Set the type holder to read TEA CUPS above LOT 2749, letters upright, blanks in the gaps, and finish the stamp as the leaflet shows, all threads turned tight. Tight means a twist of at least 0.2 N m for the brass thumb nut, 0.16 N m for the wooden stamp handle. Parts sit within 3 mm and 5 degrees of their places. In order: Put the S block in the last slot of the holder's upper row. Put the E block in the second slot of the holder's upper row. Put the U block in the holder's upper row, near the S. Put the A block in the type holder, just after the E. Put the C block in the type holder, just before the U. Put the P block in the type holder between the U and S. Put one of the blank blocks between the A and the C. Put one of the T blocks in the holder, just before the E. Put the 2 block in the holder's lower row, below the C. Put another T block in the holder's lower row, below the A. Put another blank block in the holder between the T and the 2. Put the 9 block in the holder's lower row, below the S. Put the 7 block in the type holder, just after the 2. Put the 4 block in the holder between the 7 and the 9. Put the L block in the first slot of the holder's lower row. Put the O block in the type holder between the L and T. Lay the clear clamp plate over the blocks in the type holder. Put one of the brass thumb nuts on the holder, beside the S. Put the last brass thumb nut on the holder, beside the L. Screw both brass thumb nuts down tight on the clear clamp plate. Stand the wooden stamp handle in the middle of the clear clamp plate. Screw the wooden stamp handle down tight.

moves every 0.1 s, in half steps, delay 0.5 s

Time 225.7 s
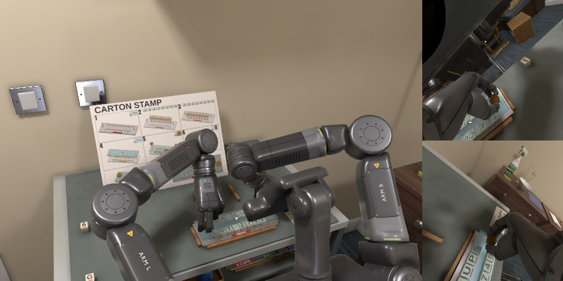C532 R545669430501600501594498534016t514530624i524560625m505563625r489542556l478542551e595600416 L498668411500600498478502597015t514469624i525439625m505437625r490457556l478458550e451627377

R502498496500390500500t499498500i500501500m500502500 L501496498501390498500t500501500i500498500m500498500e429520435
R501500498500390500500t499496500i500504500m500505500 L501500498498392499500t500503500i500497500m500496500e432530434
R501498498500390500500i500506499m500504500r500498503l500499501e605566531 L498500499501390498500m500497500
R503498499500392500500t501498500i500505499m501502500r500499506l501498505 L499498497501390498500t501502500i500497500r500501502l500501501
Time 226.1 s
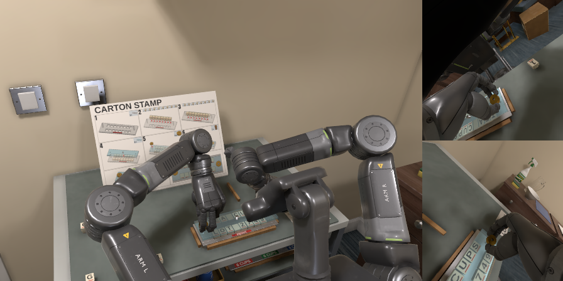C532 R545669430501600501577499564020t515529624i524562626m505564626r490542556l478542551e600601416 L498668411500600499446501584019t514471624i525437625m505436625r490457556l478458550e445625371

R504498500499390502500t501500500r500499505l500499504 L501496498501390498500i499498500r500500503l500502504e468472406
R503498499499392502500l501499506 L501498498500392500500r500501504l500501503
R503498499499394502500r500500502 L502498496502394501500m501500500r500503504l501501505e504444424
R503500499499402502500r500500502l501499504 L502498496502402501500r500502506l501501504
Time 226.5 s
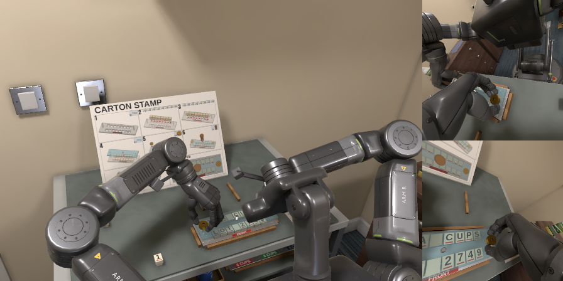C532 R545668430501600501516499599025t514526624i524565626m505567626r490542556l478542551e615604418 L498668411501600499404501529024t514473624i525435626m505433625r490457556l478458550e435628361

R502498501499408502500r500500502l500500502 L501498498503408499500l500500503e541418447
R500498500499414502500r500500502l500500501 L501500498500414500500l500500502e553418464
R500498500499418502500r500500502e501560521 L501498498500418500500r500500502l500500502e545442486
R500498500499424502500r500500502e485562531 L501498498500422500500r500500502l501501502e533468509
